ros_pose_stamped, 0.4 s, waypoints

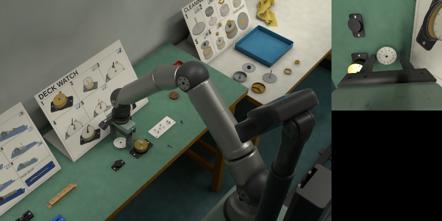R 602 52 873, -1 12 -99, 100 6 0, 68. Camera -234 702 2218, 45 -49 -74, -74 -67 0
pose: {position: {x: 0.6023, y: 0.0525, z: 0.8731}, orientation: {x: -0.685, y: -0.726, z: -0.040, w: 0.043}}
gripper: {position: 0.0681}

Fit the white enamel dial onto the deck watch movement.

pose: {position: {x: 0.6018, y: 0.0533, z: 0.8721}, orientation: {x: -0.685, y: -0.726, z: -0.040, w: 0.043}}
gripper: {position: 0.0642}
